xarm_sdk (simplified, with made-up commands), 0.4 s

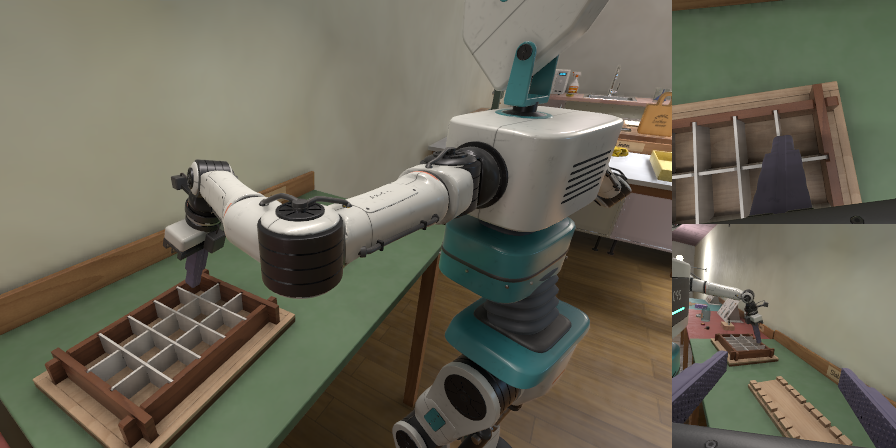R 325 -237 325, 23 97 -7, 97 -23 3, 128. L 399 573 99, 35 15 -92, 38 -93 0, 0. Base. Camera -266 721 538, 70 -56 -44, -61 -79 2
right.set_servo_cartesian([324.7, -236.7, 325.1, 155.9, -85.6, 100.7])
right.set_gripper_position(850)
left.set_servo_cartesian([399.4, 572.5, 99.1, -179.8, -22.5, 22.1])
left.set_gripper_position(0)
base.move(0.0, 0.0, 0.0)

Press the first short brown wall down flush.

right.set_servo_cartesian([324.8, -236.7, 324.8, 155.8, -85.6, 100.9])
left.set_servo_cartesian([430.4, 529.0, 90.9, -180.1, -21.7, 22.3])
